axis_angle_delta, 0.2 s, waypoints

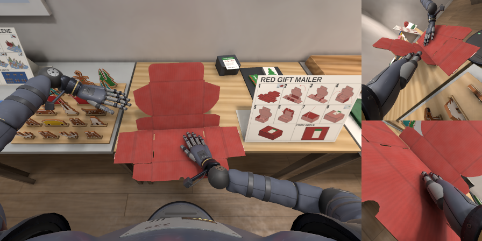R 388 -60 759, 22 8 -97, 91 35 24, 33, tips 55 104 74, 27 147 93, 4 158 96, -18 148 93, -40 123 85. L 546 318 914, 12 -18 -98, 10 98 -17, 29, tips 55 -104 75, 27 -143 97, 5 -153 101, -17 -145 97, -40 -123 85. Base. Head 0 56. Camera 120 0 1448, 57 0 -82, 0 -100 0

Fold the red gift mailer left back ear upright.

right position: -0.3 -0.2 -0.8; rotation: -0.33 0.94 0.02 2.8; gripper: 1.8; thumb: 0.0 0.0 0.0; index: 0.1 -0.6 0.7; middle: 0.0 -1.0 1.2; ring: 0.1 -0.6 0.6; little: 0.0 0.0 -0.1
left position: 0.1 0.0 -0.1; rotation: 0.04 1.00 -0.02 0.1; gripper: 4.7; thumb: 2.8 3.0 1.3; index: -0.3 0.5 0.5; middle: 0.0 0.4 0.4; ring: 0.0 0.1 0.1; little: 0.1 0.0 0.0
base: 0.0 0.0 0.0
